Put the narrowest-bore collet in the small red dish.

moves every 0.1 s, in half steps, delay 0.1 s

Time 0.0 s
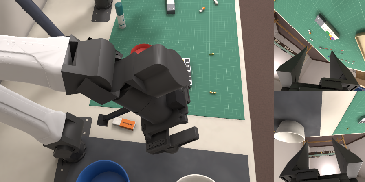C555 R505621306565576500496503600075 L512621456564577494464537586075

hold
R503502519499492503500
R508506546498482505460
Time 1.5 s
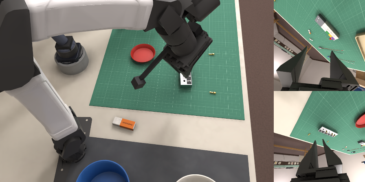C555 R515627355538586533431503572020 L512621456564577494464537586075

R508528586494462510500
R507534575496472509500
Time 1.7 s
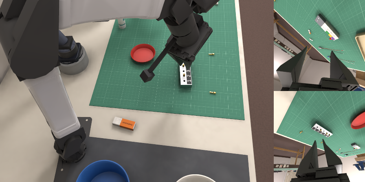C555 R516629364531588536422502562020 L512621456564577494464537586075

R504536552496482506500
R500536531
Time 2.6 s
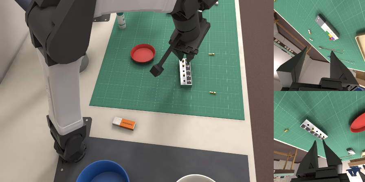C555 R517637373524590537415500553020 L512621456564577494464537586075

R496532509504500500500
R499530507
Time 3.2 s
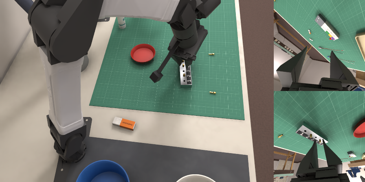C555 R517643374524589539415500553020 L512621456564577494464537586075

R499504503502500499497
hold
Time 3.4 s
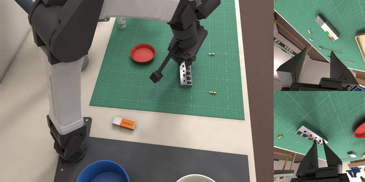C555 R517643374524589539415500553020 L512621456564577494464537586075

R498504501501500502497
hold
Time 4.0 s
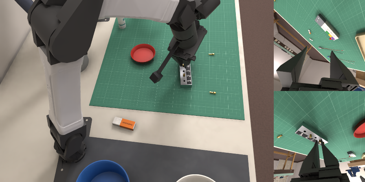C555 R517643374525589539415500553011 L512621456564577494464537586075

R500504500500500500497
hold
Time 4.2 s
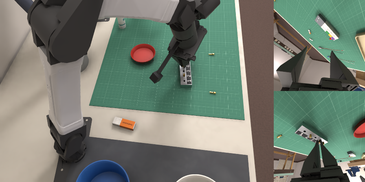C555 R517643374525588539415500553007 L512621456564577494464537586075

R500504500498500501500
R500498500
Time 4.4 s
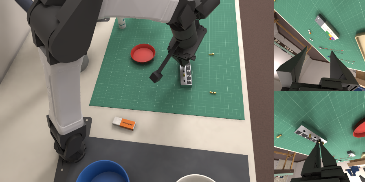C555 R517643375525588540415500553005 L512621456564577494464537586075

R501492497
R501482497500500500506
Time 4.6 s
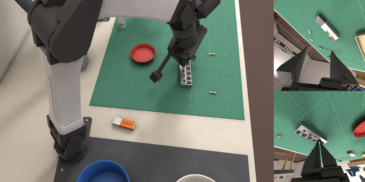C555 R517643375524589540415500553005 L512621456564577494464537586075

R499472498
R497462499
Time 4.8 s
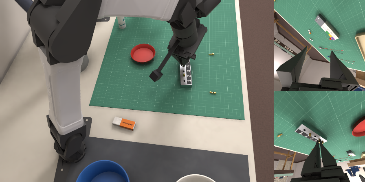C555 R517641374524589540415500553005 L512621456564577494464537586075

R499462498
R499472498
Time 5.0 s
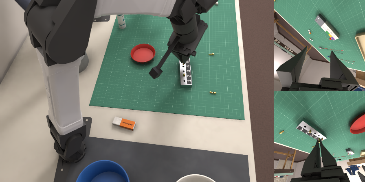C555 R517638374524588540415500553005 L512621456564577494464537586075

hold
hold
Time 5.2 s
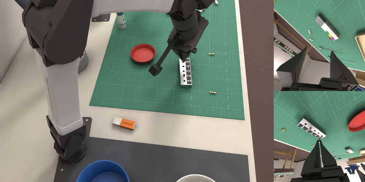C555 R517636374524588540415500553005 L512621456564577494464537586075

hold
R479492511
R455486521
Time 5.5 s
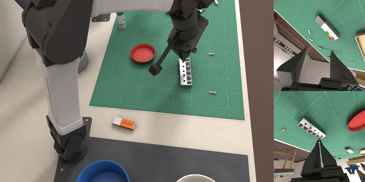C555 R517635374524589540415500553005 L512621456564577494464537586075

R431486533499498503500
R417490540
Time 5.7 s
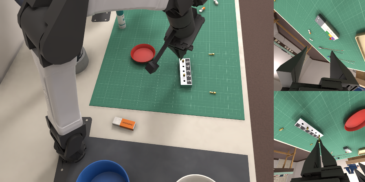C555 R513634377524588540415500553005 L512621456564577494464537586075

R407496546
R405502547499500503500
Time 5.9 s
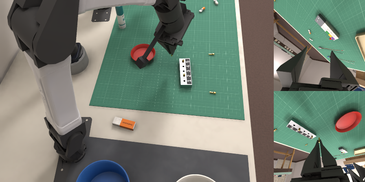C555 R508633379523589540415499552005 L512621456564577494464537586075

R415510544
R432516537501498502500
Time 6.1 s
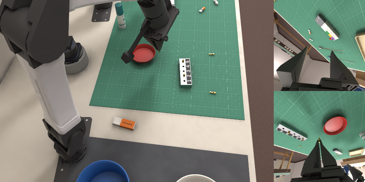C555 R499633384522589540414499552005 L512621456564577494464537586075

R449522528
R465524520
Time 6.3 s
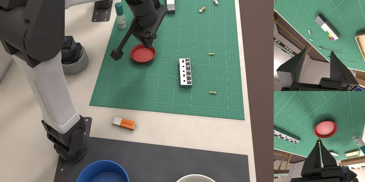C555 R489635389521589540414498551005 L512621456564577494464537586075

R481518512
hold
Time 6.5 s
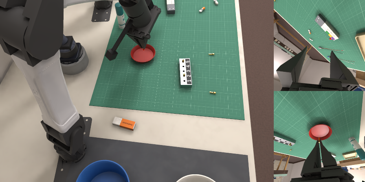C555 R485637391521589540414497550005 L512621456564577494464537586075

hold
hold
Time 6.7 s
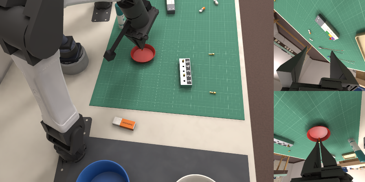C555 R484638391521589540414497550005 L512621456564577494464537586075

R504516503
R505528504
R504530503502504499500
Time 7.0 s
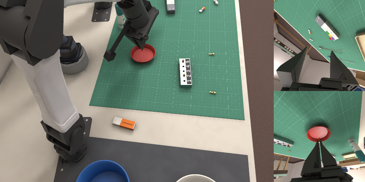C555 R485639391520589540414497550005 L512621456564577494464537586075

R504526503
R503520501
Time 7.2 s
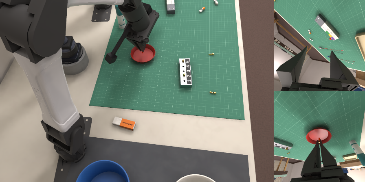C555 R485641392521589540414497551005 L512621456564577494464537586075

R504514503
R503508501
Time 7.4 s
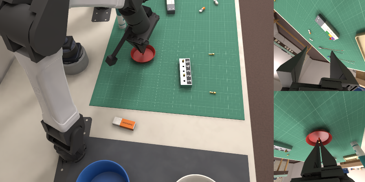C555 R485643392521589541414497551005 L512621456564577494464537586075

hold
R503506501
hold
R503506501500502500513
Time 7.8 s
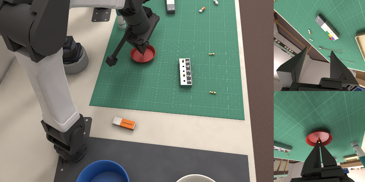C555 R485644392521589541414497551005 L512621456564577494464537586075

hold
hold
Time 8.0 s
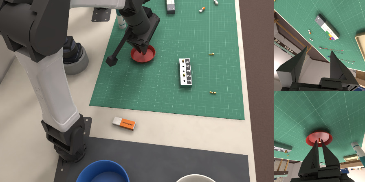C555 R485644392521589541414497551014 L512621456564577494464537586075

hold
R504500503
R503486501
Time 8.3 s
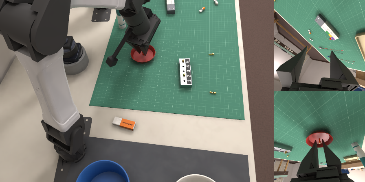C555 R485644392521589540414497551018 L512621456564577494464537586075

R500470500501502497540
R497448495501502497540
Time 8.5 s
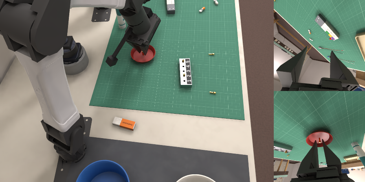C555 R485643392521589540414497551020 L512621456564577494464537586075

R495432489500502500540
R492426484500500500523
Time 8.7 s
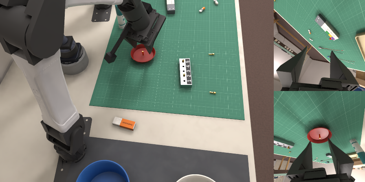C555 R485638391522589541414497552058 L512621456564577494464537586075

R487430480
R486442478
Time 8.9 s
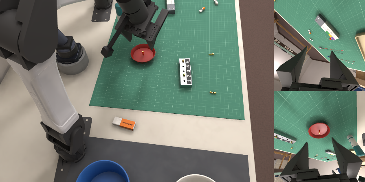C555 R484631390522589541414497552075 L512621456564577494464537586075

R489454479
R493472486
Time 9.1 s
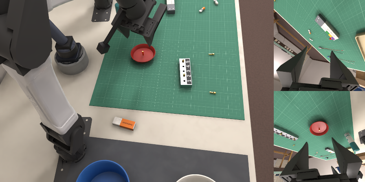C555 R483626388522589541414497551075 L512621456564577494464537586075

R496486493
hold
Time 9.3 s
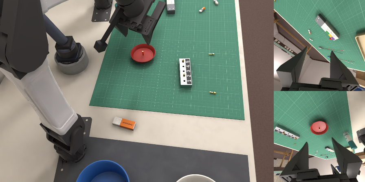C555 R482624387522589541414497551075 L512621456564577494464537586075

hold
hold
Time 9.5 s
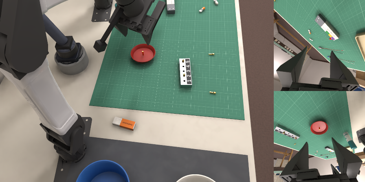C555 R482624386522589541414497551075 L512621456564577494464537586075

hold
hold
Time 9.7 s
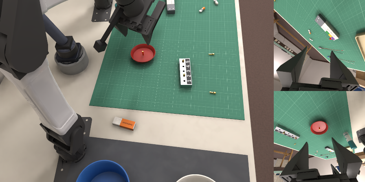C555 R482624386522589541414497552075 L512621456564577494464537586075

hold
hold
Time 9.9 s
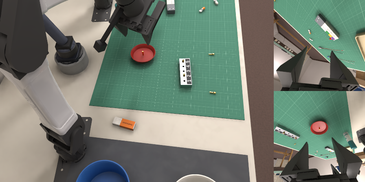C555 R482624386522589541414497552075 L512621456564577494464537586075

hold
hold
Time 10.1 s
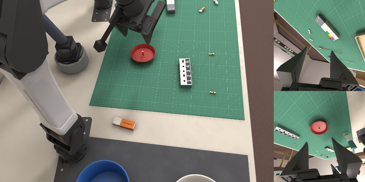C555 R482624386522589541414497552075 L512621456564577494464537586075

done
